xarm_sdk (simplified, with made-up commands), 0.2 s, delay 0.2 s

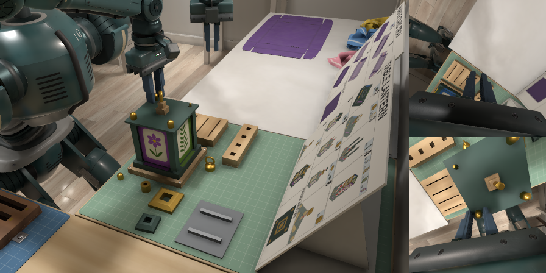R 332 49 159, 0 0 -100, -19 -98 0, 23. L 380 283 202, 0 0 -100, 91 42 0, 11. Base. Camera 761 -589 563, -35 74 -57, 91 41 -3
right.set_servo_cartesian([332.0, 49.1, 159.1, 180.0, -0.1, -10.7])
right.set_gripper_position(176)
left.set_servo_cartesian([380.4, 282.7, 201.5, -179.9, -0.1, 115.0])
left.set_gripper_position(86)
base.move(0.0, 0.0, 0.0)

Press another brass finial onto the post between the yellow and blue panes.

right.set_servo_cartesian([331.6, 46.3, 185.7, 180.1, 0.4, -12.2])
left.set_servo_cartesian([380.5, 282.7, 201.7, -179.9, -0.1, 115.0])
base.move(0.0, -0.1, 0.0)
